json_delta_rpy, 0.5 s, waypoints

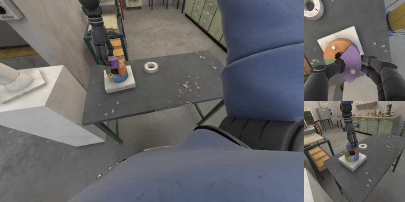R 710 26 208, -9 5 -99, -88 46 10, 27, tips 0 -24 175, 15 25 177, -15 25 177. Base. Camera 123 -28 577, 52 -19 -83, -34 -94 0

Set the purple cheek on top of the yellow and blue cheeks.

{"arm": {"position": {"x": 2.0, "y": 5.2, "z": -52.0}, "rotation": {"roll": 0.4, "pitch": 2.7, "yaw": -0.4}, "grip": 0.08, "thumb": {"thumb_x": 0.0, "thumb_y": 23.4, "thumb_z": -8.9}, "index": {"index_x": 0.0, "index_y": -21.8, "index_z": -7.9}, "middle": {"middle_x": 0.0, "middle_y": -21.6, "middle_z": -7.9}}}
